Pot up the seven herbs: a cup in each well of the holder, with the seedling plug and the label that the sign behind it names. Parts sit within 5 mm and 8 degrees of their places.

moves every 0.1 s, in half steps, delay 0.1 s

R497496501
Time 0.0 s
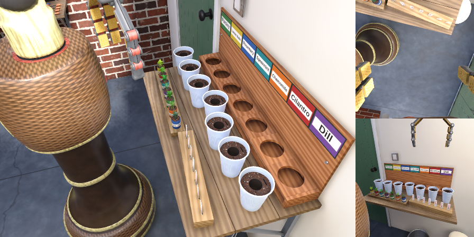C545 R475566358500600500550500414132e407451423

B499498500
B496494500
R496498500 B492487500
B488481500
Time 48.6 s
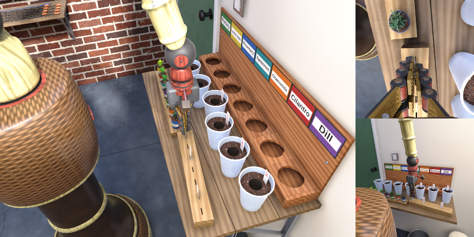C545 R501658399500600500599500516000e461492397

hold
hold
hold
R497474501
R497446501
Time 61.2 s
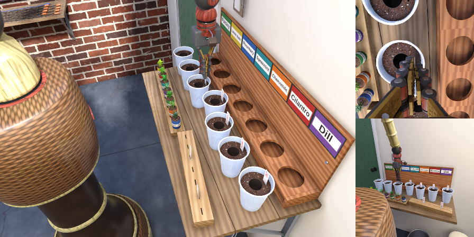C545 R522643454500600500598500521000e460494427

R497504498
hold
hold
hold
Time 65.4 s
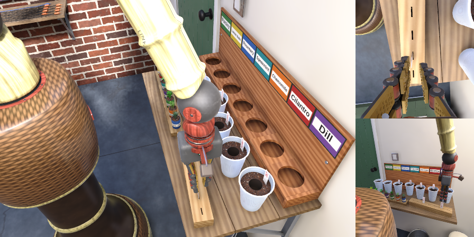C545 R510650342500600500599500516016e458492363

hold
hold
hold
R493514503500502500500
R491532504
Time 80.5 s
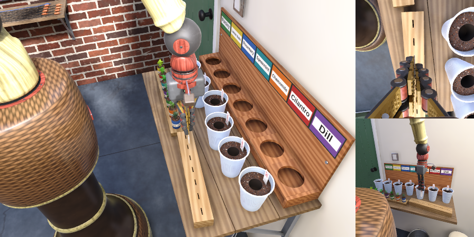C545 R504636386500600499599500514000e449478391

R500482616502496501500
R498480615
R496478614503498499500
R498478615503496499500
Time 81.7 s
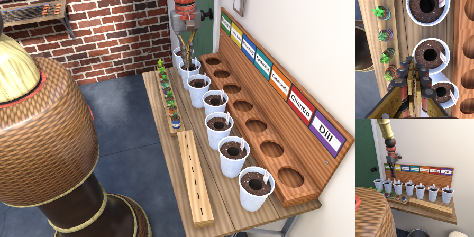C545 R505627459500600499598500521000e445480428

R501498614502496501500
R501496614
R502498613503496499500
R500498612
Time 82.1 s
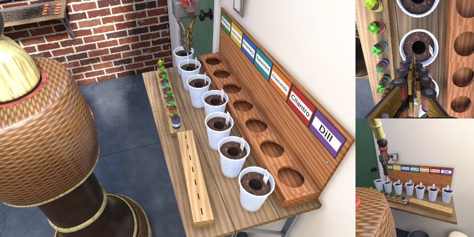C545 R506628484500600498597501523000e445486441

R499500606503498499500
R500500600503498499500
R501504577
R500504552503498499500
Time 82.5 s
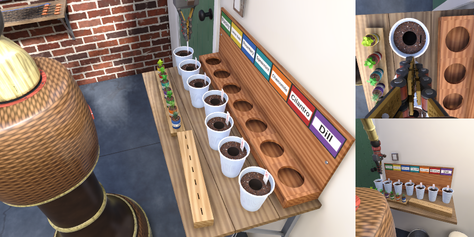C545 R507628506500600499597500525000e446494452

R499502523
hold
hold
hold
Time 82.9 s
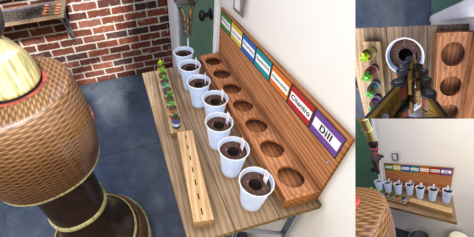C545 R507629512500600500597500526000e446495453

hold
R501498498
hold
R500496496
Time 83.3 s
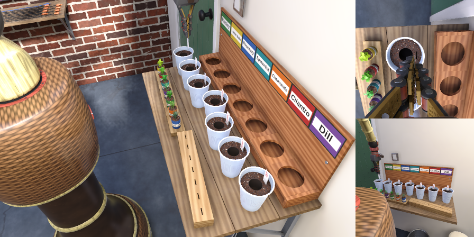C545 R507629512500600500597500526000e446496454

hold
hold
hold
R500498496500502500500
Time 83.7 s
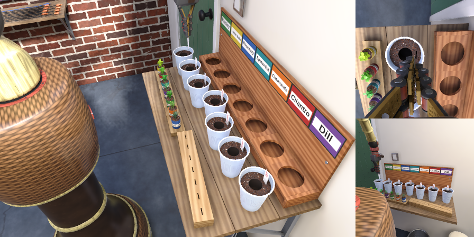C545 R507629511500600500597500526000e446495454

R503504495500506500500
R503506495500510500500
R503508495502510501500
R502506494502510501500
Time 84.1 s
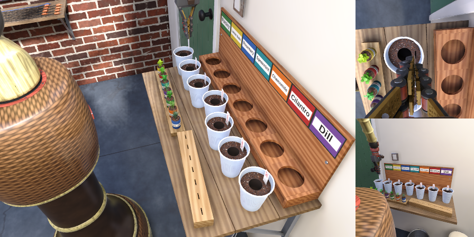C545 R508631511500600500598500520000e447497454

R502506494
R500506496
R499508497
R497510498
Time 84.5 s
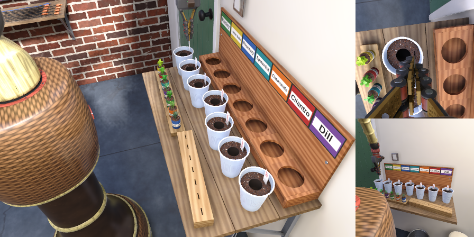C545 R508633511500600500598500517000e448498454

R498510496
R498508496
R499506497
R499508497
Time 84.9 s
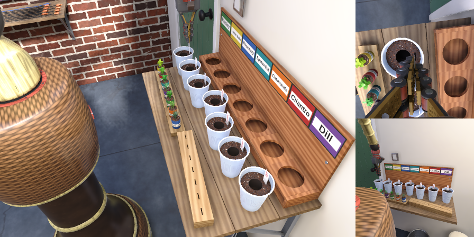C545 R508636511500600500598500517000e449500455

R498508496
R498508496
R499508497
R499508497
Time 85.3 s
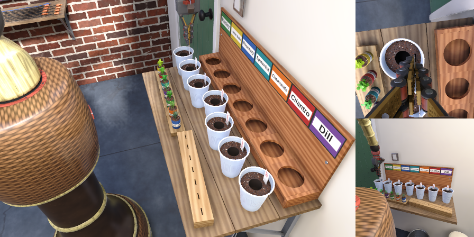C545 R508638511500600500598500517000e449501455

R499508497
R499508497
R498508496
R498508496
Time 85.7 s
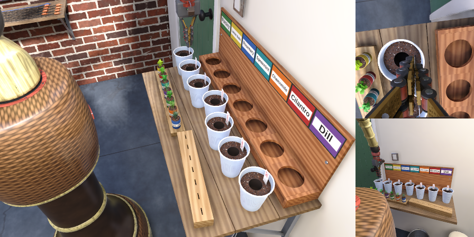C545 R508641511500600500598500517000e450503456

R499508497
R499508497
R499506497
R499506494500500500510
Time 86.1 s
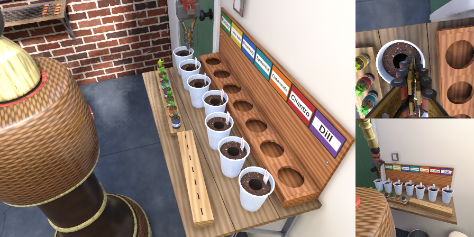C545 R508643511500600500598500517000e450504456

hold
R499500497
hold
hold
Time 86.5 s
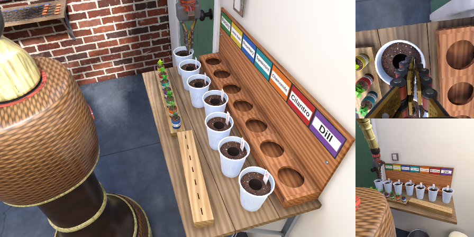C545 R508644511500600500598500517009e451505457

hold
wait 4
R498494496
hold
hold
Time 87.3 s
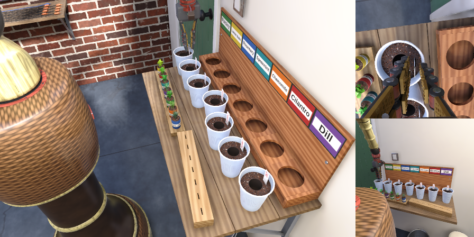C545 R508644511500600500598500517016e451505457

hold
R499474497500500500528
R499450494
R496432491
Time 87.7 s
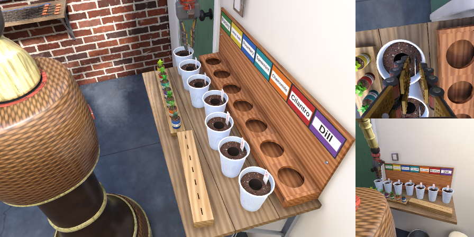C545 R508640511500600500598500517016e449502455

R491438480500502500500
R486462470500514500500
R481490459500526500500
R480510454500532500500
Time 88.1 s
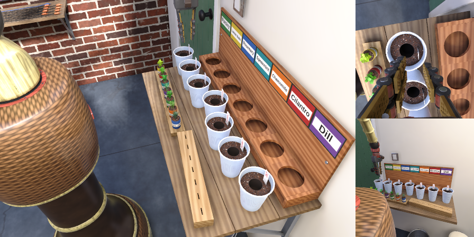C545 R505632505500600500600500508037e446494451

R480512454500536500500
R479514456499538502500
R479512456499540502500
R479512456500540500500
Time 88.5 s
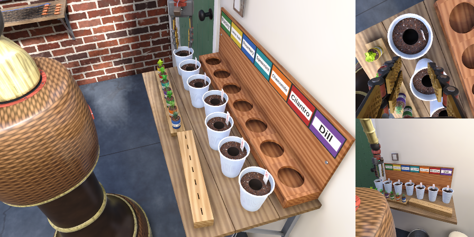C545 R501635496500600500598500480044e445491447

R478514453500538500500
R480512454500538500500
R479514456500538500500
R480514457500538500500
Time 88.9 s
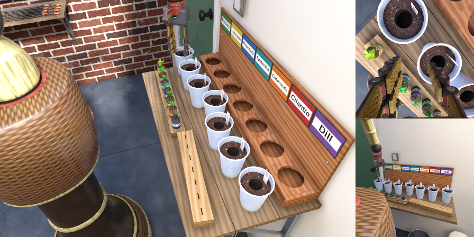C545 R496639487500600500588500453044e444489444

R480514454499538502500
R480512454500538500500
R479512456500538500500
R477514454500538500500
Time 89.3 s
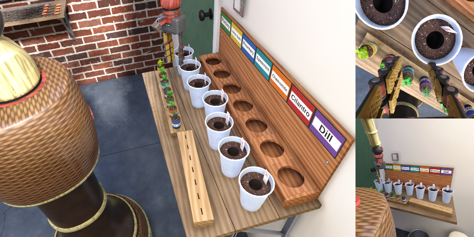C545 R492643478500600500572500430044e444488440

R480514457500538500500
R479514456500538500500
R479514456500538500500
R481512455500538500500
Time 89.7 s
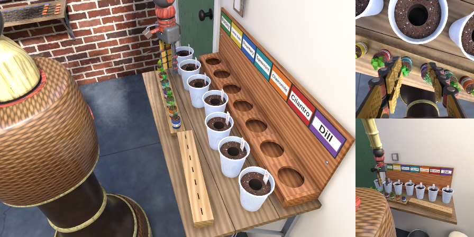C545 R488646469501600500549500413044e443487437

R480514454499538502500
R481512459500536500500
R482510465500530500500
R489504476500518500500
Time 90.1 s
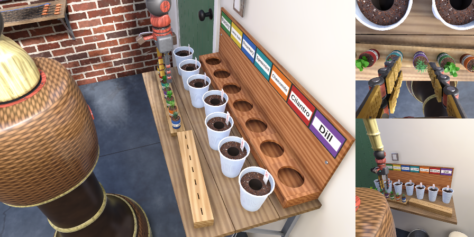C545 R484649461500600500525500403044e444487434

hold
hold
hold
hold
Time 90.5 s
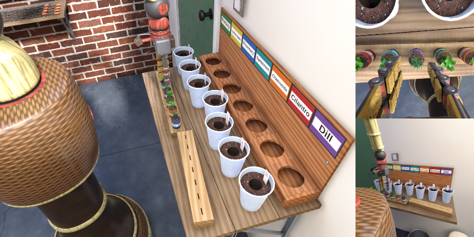C545 R483650460500600500522500403044e444487434

R502514494
R501532491500502500500
R501546491
R500548496
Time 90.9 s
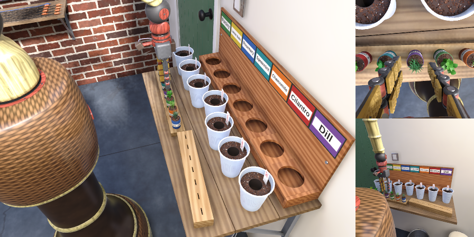C545 R483656459500600500521500402044e447492435

R499540497
R498528496
R499512497
hold
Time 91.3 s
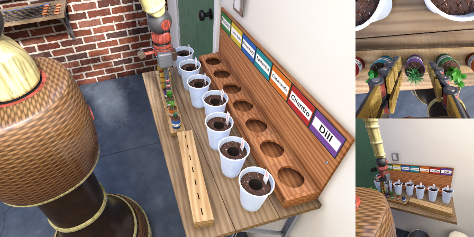C545 R484663459500600500521500402044e450497437

hold
R499496497500500500487
hold
hold
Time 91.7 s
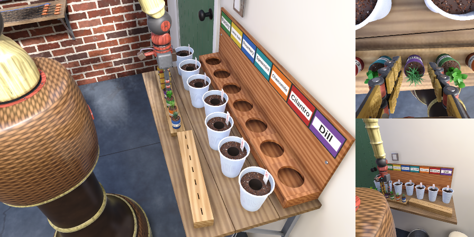C545 R484663459500600500521500402044e450497437

hold
hold
hold
hold
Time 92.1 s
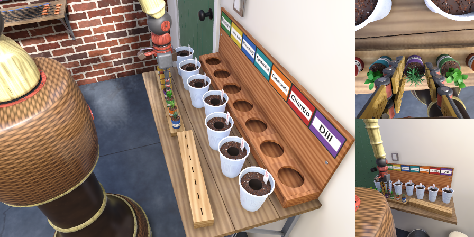C545 R484663459500600500521500402032e450497437

hold
R498476499
R499450497
R503420492
R505402484
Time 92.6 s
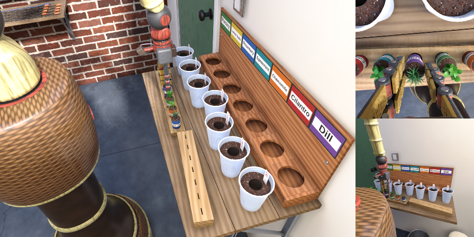C545 R484654459500600500521500402032e446490434

R511396479
R516402467
R528428444
R542456427
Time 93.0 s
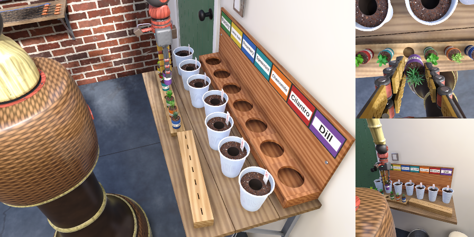C545 R487635452501600500522500402032e439477424

R548478410
R552486403
R553488398
R552488400
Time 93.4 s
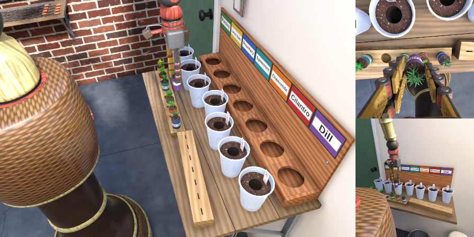C545 R498632433500600501521501402032e443475413

R552488400498498499500
R552488400
R553488401
R552488403
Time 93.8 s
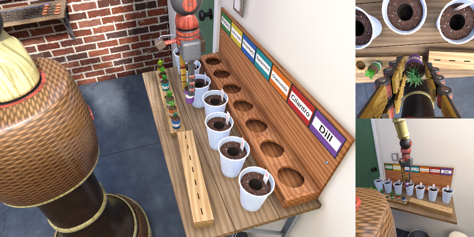C545 R509630412500600501522501403032e448476402

R551492402
R551494402
R551496402
R551498402
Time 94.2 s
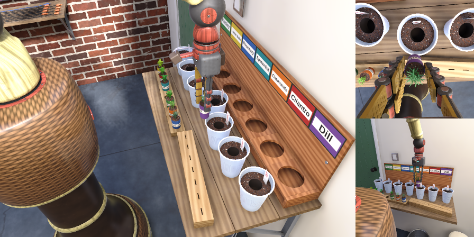C545 R520629392499600501522501403032e453479392

R550498404498498499500
R551498405
R550496404
R550496404
